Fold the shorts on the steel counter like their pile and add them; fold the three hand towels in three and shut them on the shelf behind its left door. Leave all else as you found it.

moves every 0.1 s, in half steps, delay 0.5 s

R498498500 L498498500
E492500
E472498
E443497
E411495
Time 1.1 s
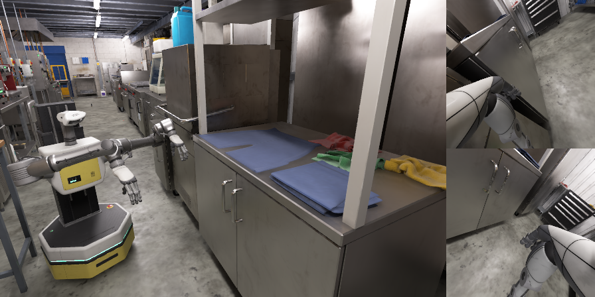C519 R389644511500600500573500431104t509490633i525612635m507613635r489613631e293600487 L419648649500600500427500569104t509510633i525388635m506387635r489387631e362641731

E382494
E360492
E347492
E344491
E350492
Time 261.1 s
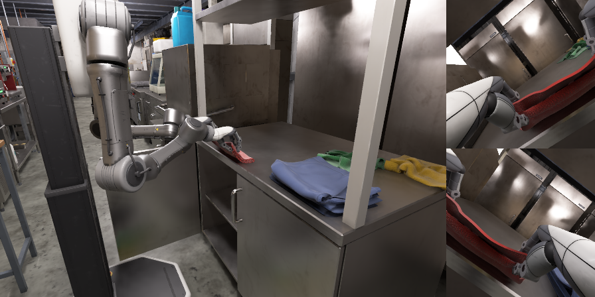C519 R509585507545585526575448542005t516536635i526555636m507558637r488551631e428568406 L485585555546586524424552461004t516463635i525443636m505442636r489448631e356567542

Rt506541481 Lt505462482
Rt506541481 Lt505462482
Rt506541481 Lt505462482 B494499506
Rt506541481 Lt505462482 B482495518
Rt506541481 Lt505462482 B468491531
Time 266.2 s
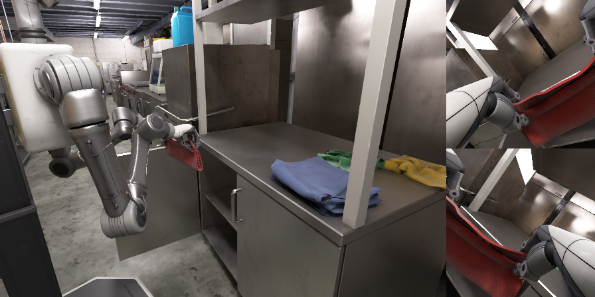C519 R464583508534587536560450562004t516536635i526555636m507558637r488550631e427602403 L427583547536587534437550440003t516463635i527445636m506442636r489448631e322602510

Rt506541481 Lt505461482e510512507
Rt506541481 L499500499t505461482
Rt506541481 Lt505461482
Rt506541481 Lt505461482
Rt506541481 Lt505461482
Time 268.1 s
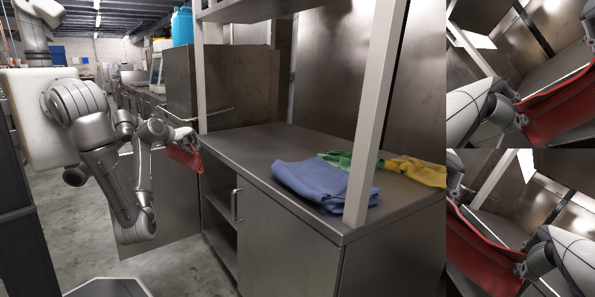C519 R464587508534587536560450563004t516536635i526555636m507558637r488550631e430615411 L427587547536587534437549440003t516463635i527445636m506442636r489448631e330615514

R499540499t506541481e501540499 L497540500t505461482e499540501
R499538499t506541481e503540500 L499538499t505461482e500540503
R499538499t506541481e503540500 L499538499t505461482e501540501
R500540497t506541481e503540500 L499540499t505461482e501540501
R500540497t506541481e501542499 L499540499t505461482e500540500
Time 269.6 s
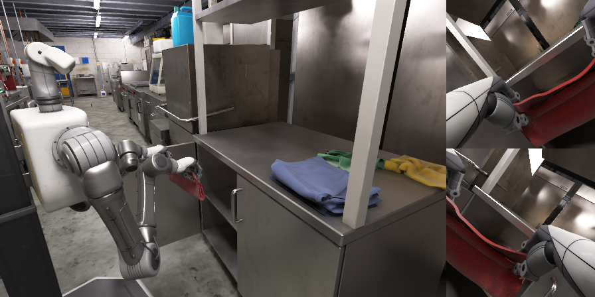C519 R464621508534587536560450562004t516536635i526555636m507558637r488550631e430648410 L427621547536587534437550440003t516463635i527445636m506442636r489448631e328648513

R499538499t506541481e504540501 L499538499t505461482e501540501
R500538500t506541481e504540501 L499536499t505461482e503540503
R501540499t506541481e501540499 L499540499t505461482e500540500
R500540497t506541481e501540499 L499540499t505461482e499540501
R499538499t506541481e503540500 L499538499t505461482e501540501
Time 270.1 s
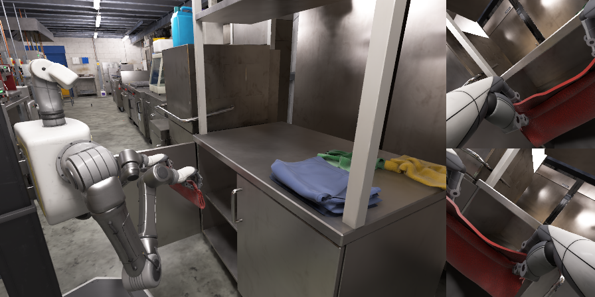C519 R464632508534587536560450562004t516536635i526555636m507558637r488550631e430659410 L427632547536587534437550440003t516463635i527445636m506442636r489448631e328659513

R499538499t506541481e503540500 L500538500t505461482e501540501
R499538499t506541481e501540501 L500538500t505461482e501540501
R500538497t506541481e501540499 L499540499t505461482e500540503
R499540499t506541481e501540499 L499540499t505461482e499540501
R499540499t506541481e501540499 L499540499t505461482e500540500
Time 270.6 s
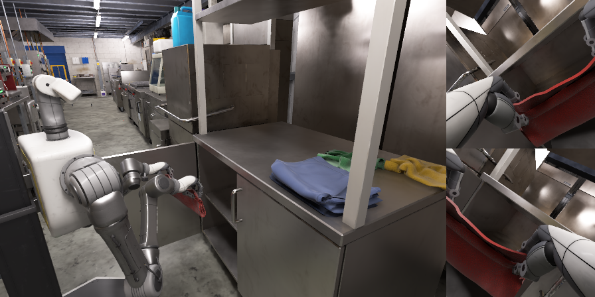C519 R464643508534587536560450563004t516536635i526555636m507558637r488550631e430670410 L427643547536587534437549440003t516463635i527445636m506442636r489448631e328670513

R500538500t506541481e503540500 L499538499t505461482e501540501
R501536499t506541481e503540503 L499536499t505461482e503540503
R500538497t506541481e501540501 L499536501t505461482e503540503
R499540499t506541481e501540499 L499540501t505461482e500540500
R499538499t506541481e503540500 L499538499t505461482e500540500
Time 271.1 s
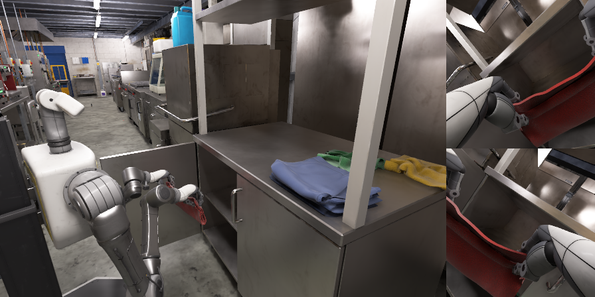C519 R464654508534587536560450562004t516536635i526555636m507558637r488550631e430681410 L427654547536587534437549440003t516463635i527445636m506442636r489448631e328681513

R499538499t506541481e503540500 L499538499t505461482e500540503
R499538499t506541481e503540500 L499538499t505461482e500540503
R500536500t506541481e503540503 L499536499t505461482e503540503
R501532499t506541481e504540507 L499532499t505461482e507540504
R500526497t506541481e506536508 L500526500t505461482e510538507
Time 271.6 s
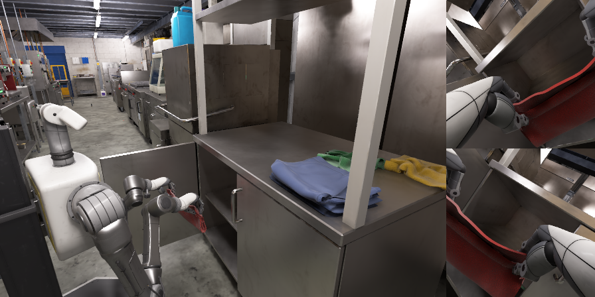C519 R464665508534587536560450562004t516536635i526555636m507558637r488550631e430692410 L427665547536587534437549440003t516463635i527445636m506442636r489448631e328692513

R499518499t506541481e504526504 L500518500t505461482e507526504
R499510499t506541481e501514501 L499510499t505461482e501514501
R499504499t506541481e501504499 L499504499t505461482e499504501
Rt506541481 Lt505461482
Rt506541481 Lt505461482
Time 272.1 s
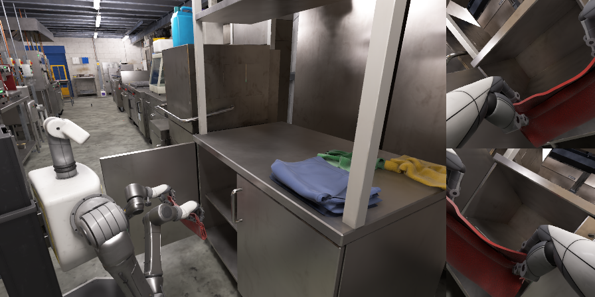C519 R464675508534587536560450563004t516536635i526555636m507558637r488550631e430703410 L427675547536587534437550440003t516463635i527445636m506442636r489448631e329703513

Rt506541481 Lt505461482
Rt506541481 Lt505461482
R503500500t506541481 L500500500t505461482
R520498511500502500500t506541481e538490503 L520498514500502500500t505461482
R542496526t506541481e567482514 L546496530501504499500t505461482
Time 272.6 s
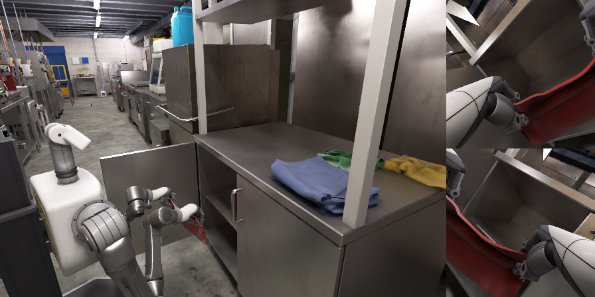C519 R464678508534587536560450562004t516536635i526555636m507558637r488550631e431707411 L427678547536587534437549440003t516463635i527445636m506442636r489448631e330707514

R556496534501504499500t506541481e560482521 L560496541501504499500t505461482
R558494535501504499500t506541481e542484526 L562494542500504500500t505461482
R556492534501504499500t506541481e533484526 L562492542501504499500t505461482
R556492534501504499500t506541481e530484526 L563492541501506499500t505461482
R556492534501504499500t506541481e530484526 L563492541501506499500t505461482
R556494534501504499500t506541481e530482526 L562492542501504499500t505461482
R556494534501504499500t506541481 L562494542500504497500t505461482
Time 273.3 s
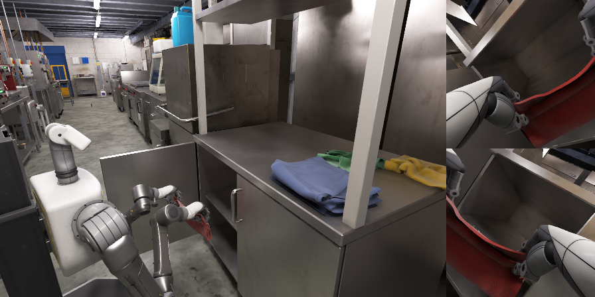C519 R472678513535587535562450561004t516536635i526555636m507558637r488550631e440704414 L436678553537587534436550442003t516463635i527445636m506442636r489448631e336705519

R558494535501504499500t506541481 L563494541500506497500t505461482
R558492535501504499500t506541481 L563492541501506499500t505461482
R558492535501504499500t506541481 L563492541503506497500t505461482
R556494534503504497500t506541481 L560494541t505461482
R553496534503504497500t506541481e526478525 L559494542503504497500t505461482
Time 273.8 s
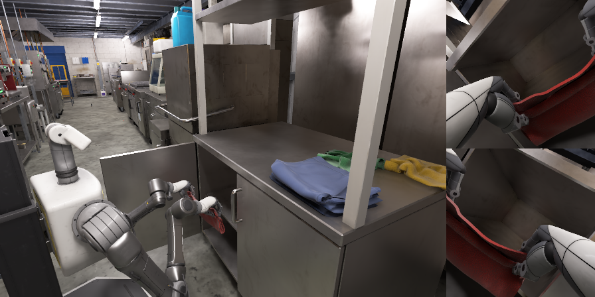C519 R487677522537586534564450558004t516536635i526555636m507558637r488550631e449699422 L453677564538587533433550445003t516463635i527445636m506442636r489448631e348699529

R550496537503506497500t506541481e525478529 L559494545501508496500t505461482
R549498538503506494500t506541481 L558498547501508496500t505461482
R546500541503506494500t506541481 L556498548503508494500t505461482
R545500540504508496500t506541481 L556498548506508494500t505461482i493522490
R545500540504508496500t506541481 L555498549506508494500t505461482e532462527
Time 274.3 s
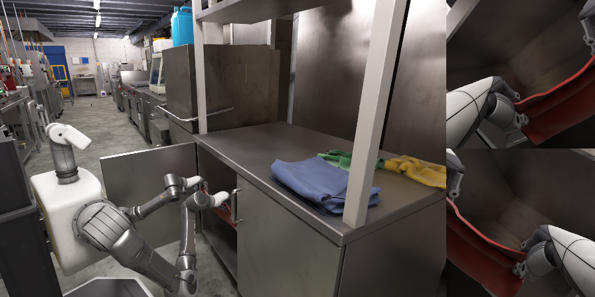C519 R503675532539586533566449555004t516536635i526555636m507558637r488550631e456694430 L470676575540586531432551448003t516463635i527444636m506442636r489448631e360692536

R545500540504506496500t506541481e522470529 L556500548503508494500t505461482e533460526
R545500540504506496500t506541481e537462522 L556500548503508494500t505461481m500515493e539458520
R548500540504508496500t505541481e532464527 L556500548503506494500t505461481e544456517
R546500538504508496500t505541481e515468536 L556498548503506494500t505461482i494523489
R545500540503506494500t505541481e507470539 L556498548504508496500t505460481
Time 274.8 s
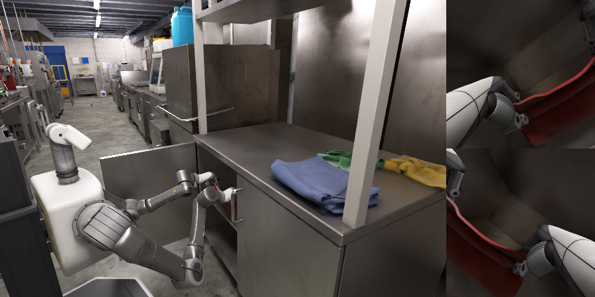C519 R517675543543584532567446550004t516536635i526555636m507558637r488550631e461688439 L487676588545584530430554453003t516462635i526444636m506442636r489448631e369684543

R546504538503506494500t505541481e507468539 L558502547504508496500t505460481
R546510536504506496500t505541481e514462535 L558508544504506496500t505460481
R546516530t505541481e523458528 L553514537501504496500t505460481
R546520524501504499500t505541481e519462526 L550520528501504499500t505460481
R539520517t505541481e509472525 L537518522t505460481
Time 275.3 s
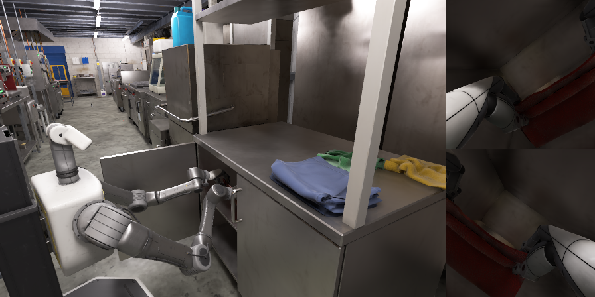C519 R530676554548582531569443544004t516536635i526555636m507559637r488550631e467679447 L503676601550582528429557459003t516463635i526444636m510443636r489448631e380672549

R519510507t505541481 L516506509t505460481
Rt505541481 L499496501501500499500t505460481
R497498497t505541481 L494496500t505460481
Rt505541481 Lt505460481
Rt505541481 Lt505460481
